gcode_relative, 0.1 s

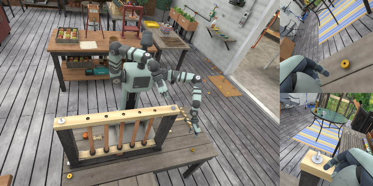R 467 47 1186, 6 51 -86, 99 -14 -1, 28, tips 13 11 105, 13 67 105, 5 36 62, -8 34 55. L 544 388 745, 6 -13 -99, -93 -36 -1, 29, tips 13 -11 105, 13 -68 106, 5 -37 62, -8 -34 55. Base. Camera 1052 -386 1814, -67 29 -68, 26 95 15

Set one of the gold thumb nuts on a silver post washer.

T1 G91 G1 X-8.9 Y-18.8 Z-10.8 A0.5 B0.1 C0.9 S27.8
T2 G91 G1 X20.1 Y-1.9 Z-9.6 A1.6 B0.6 C-0.2 S33.0
